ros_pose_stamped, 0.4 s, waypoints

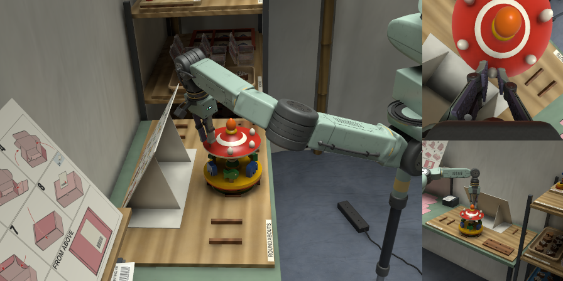R 663 -332 210, -16 -6 -99, -36 93 0, 16. Base. Camera 933 808 916, -20 -83 -53, -96 27 -6
pose: {position: {x: 0.6627, y: -0.3320, z: 0.2098}, orientation: {x: 0.181, y: -0.980, z: 0.018, w: 0.083}}
gripper: {position: 0.0158}
base: {forward: 0.0000, left: 0.0000, turn_left: 0.000}

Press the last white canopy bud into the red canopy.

pose: {position: {x: 0.6631, y: -0.3299, z: 0.2069}, orientation: {x: 0.182, y: -0.980, z: 0.004, w: 0.075}}
gripper: {position: 0.0091}
